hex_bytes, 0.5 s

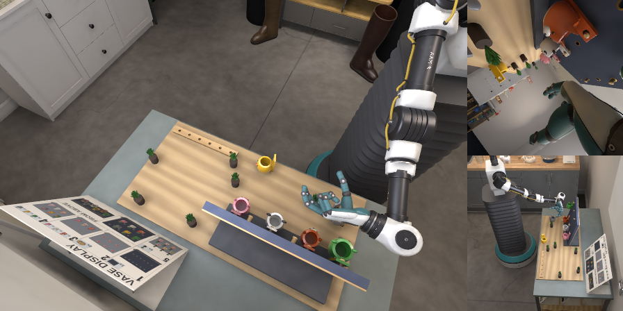R 240 684 310, -34 -15 93, -90 34 -28, 85, tips 15 -3 125, 24 97 125, 6 97 125, -10 40 66, -21 39 60. Base. Camera 914, -1 86 50, 100 1 0

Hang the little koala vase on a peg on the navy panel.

A2876463779DC359861B4800800800800800800800800800800800800800800800800800800
